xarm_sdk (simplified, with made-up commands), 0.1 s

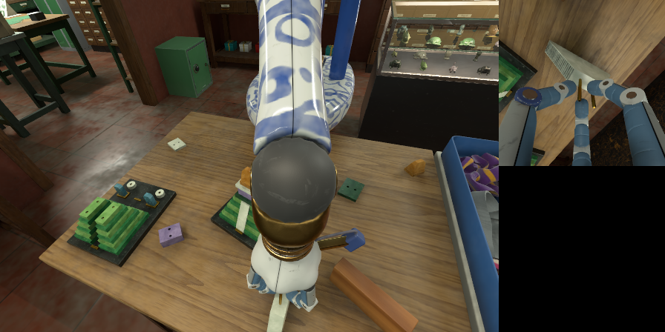R 633 162 913, -1 0 -100, 100 0 -1, 17, tips 0 -17 147, 14 8 146, -15 8 146. Base. Camera 777 189 1318, -65 -31 -69, -37 93 -7
arm.set_servo_cartesian([633.4, 161.8, 912.8, -179.4, -0.1, 90.1])
arm.set_gripper_position(104)
arm.move_thumb(0.0, -16.7, 146.6)
arm.move_index(14.2, 8.1, 146.3)
arm.move_middle(-14.7, 8.3, 146.2)
base.move(0.0, 0.0, 0.0)

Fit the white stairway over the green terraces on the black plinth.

arm.set_servo_cartesian([633.5, 161.9, 898.5, -179.6, -0.1, 90.2])
arm.set_gripper_position(106)
arm.move_thumb(0.0, -16.9, 146.7)
arm.move_index(14.3, 8.1, 146.1)
arm.move_middle(-15.0, 8.4, 146.3)
base.move(0.2, 0.1, 0.0)
